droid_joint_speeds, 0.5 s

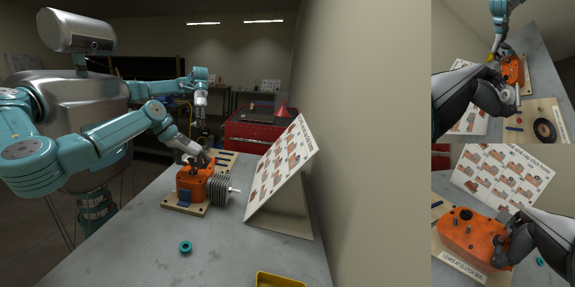R joints 84 29 -74 109 -134 82 -100, 546 -45 111, 0 23 -97, 100 -1 -1, 28, tips 16 17 107, 16 76 108, 6 44 75. L joints 103 59 -76 112 103 -68 -8, 478 184 204, 0 -1 -100, -48 88 0, 49, tips 16 -13 124, 23 -81 125, 6 -75 125. Torso joints 252. Base. Camera 777 -576 430, -26 89 -37, 96 29 3

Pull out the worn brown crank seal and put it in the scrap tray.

[-0.07, 0.00, -0.05, -0.02, -0.08, -0.07, 0.02, 0.72, 0.000, 0.003, 0.000, 0.000, -0.003, 0.000, 0.000, 0.000, 0.000, 0.00, 0.00, 0.00, 0.00, 0.00, 0.00, 0.00, 0.64, -0.004, 0.001, 0.000, 0.002, 0.000, 0.001, 0.000, 0.000, 0.000, 0.000, 0.000, 0.000, 0.000]
